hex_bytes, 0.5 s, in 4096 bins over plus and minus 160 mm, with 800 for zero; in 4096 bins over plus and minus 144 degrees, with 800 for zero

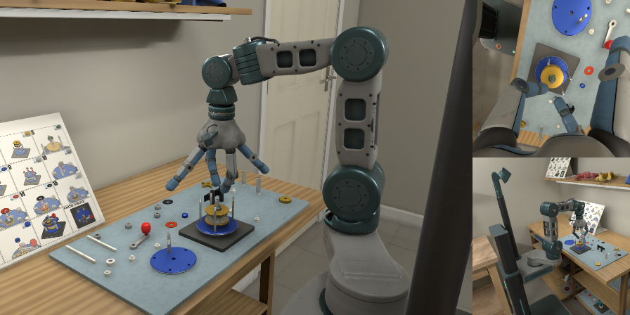R -28 375 905, 0 100 0, -49 0 87, 22, tips 0 -21 157, 124 0 138, 0 20 157, -124 0 138. Base. Camera 507, 1 32 95, 100 -2 0

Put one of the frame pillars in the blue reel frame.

3EDB0B8188018008EBD44800800800800800800800800800800800800800800800
